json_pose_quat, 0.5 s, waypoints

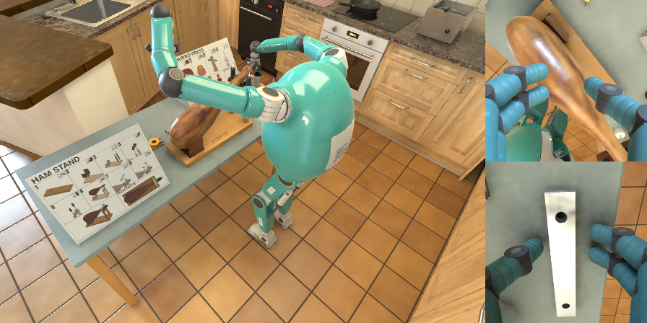R 569 -335 799, 0 -2 -100, 3 -100 2, 41, tips 0 -30 145, 12 29 147, -12 29 147. L 455 333 1166, -2 -1 -100, 71 -70 -1, 32, tips 0 25 145, 12 -24 146, -12 -23 147. Base. Camera -448 884 1788, 44 -50 -75, -72 -69 5
{"right": {"position": [0.569, -0.335, 0.799], "rotation": [0.009, 1.000, 0.015, -0.001], "gripper": 0.041, "thumb": [0.000, -0.030, 0.145], "index": [0.012, 0.029, 0.147], "middle": [-0.012, 0.029, 0.147]}, "left": {"position": [0.455, 0.333, 1.166], "rotation": [0.001, -0.922, -0.387, 0.013], "gripper": 0.032, "thumb": [0.000, 0.025, 0.145], "index": [0.012, -0.024, 0.146], "middle": [-0.012, -0.023, 0.147]}, "base": [0.000, 0.000, 0.000]}

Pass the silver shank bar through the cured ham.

{"right": {"position": [0.569, -0.332, 0.794], "rotation": [0.006, 1.000, 0.011, 0.003], "gripper": 0.042, "index": [0.012, 0.029, 0.146], "middle": [-0.012, 0.029, 0.146]}, "left": {"rotation": [-0.002, -0.922, -0.387, 0.005], "thumb": [0.000, 0.025, 0.146], "index": [0.012, -0.024, 0.147], "middle": [-0.012, -0.024, 0.147]}}
